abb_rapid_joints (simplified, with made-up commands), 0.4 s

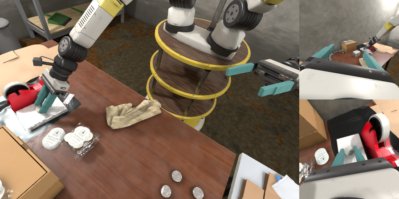R joints -7 67 -30 76 109 11 87, 872 -278 44, 66 -12 -74, -18 -98 0, 36. L joints 48 23 -5 135 90 82 0, 515 292 316, 82 -57 -7, -57 -78 -26, 110. Camera 974 244 586, -59 -31 -75, -59 80 13
T_ROB_R: MoveAbsJ [-7.3,66.9,-30.5,75.9,109.1,11.2,86.8], v10, fine, tool0;
T_ROB_R: g_MoveTo 36.1;
T_ROB_L: MoveAbsJ [47.7,23.4,-5.4,134.6,90.4,82.3,-0.5], v10, fine, tool0;
T_ROB_L: g_MoveTo 110.0;

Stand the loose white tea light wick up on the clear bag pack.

T_ROB_R: MoveAbsJ [-7.3,66.9,-30.4,75.9,109.2,11.1,86.6], v10, fine, tool0;
T_ROB_R: g_MoveTo 52.1;
